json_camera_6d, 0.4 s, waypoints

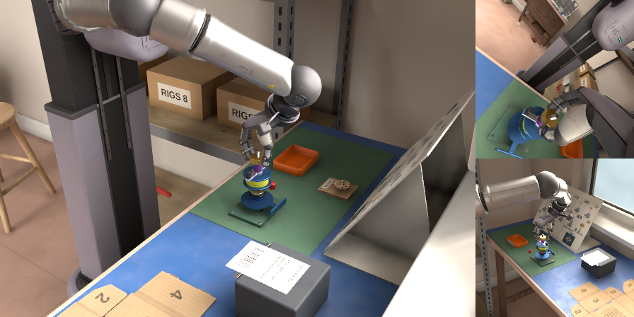R 38 -2 1032, 2 87 50, -64 -37 67, 29, tips 12 18 104, 20 59 106, 5 60 106, -8 36 47. Base. Camera 652, -1 -86 -51
{"arm": {"position": [0.038, -0.002, 1.032], "rotation": [-0.768, 0.334, -0.546, -0.640, -0.375, 0.671], "gripper": 0.029, "thumb": [0.012, 0.018, 0.104], "index": [0.020, 0.059, 0.106], "middle": [0.005, 0.060, 0.106], "ring": [-0.008, 0.036, 0.047]}, "base": [0.000, 0.000, 0.000]}

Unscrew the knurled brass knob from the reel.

{"arm": {"position": [0.039, -0.003, 1.032], "rotation": [-0.929, -0.175, 0.326, 0.370, -0.471, 0.801], "gripper": 0.038, "thumb": [0.012, 0.015, 0.104], "index": [0.020, 0.065, 0.106], "middle": [0.005, 0.065, 0.105], "ring": [-0.008, 0.034, 0.054]}, "base": [0.000, 0.000, 0.000]}
